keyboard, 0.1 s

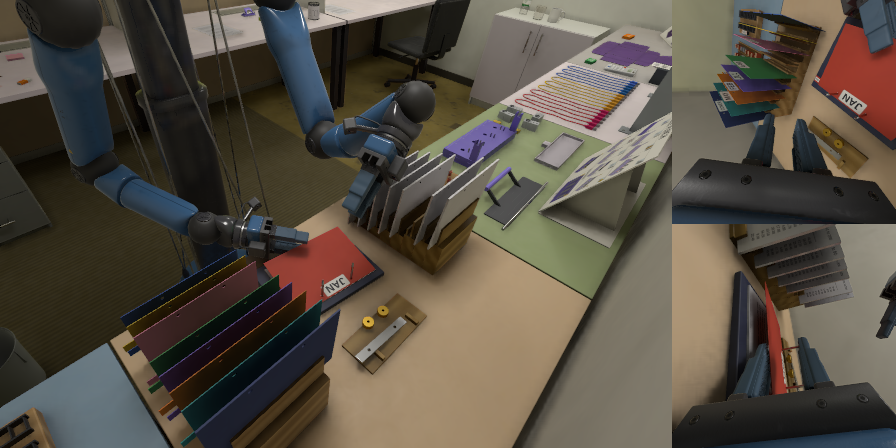R -48 601 568, 99 10 -8, 9 -99 -10, 37. L 55 416 490, -47 61 -64, 37 79 49, 26. Base. Camera 656, 3 68 73, 100 -5 0

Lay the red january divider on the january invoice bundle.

R> a4 L> w2
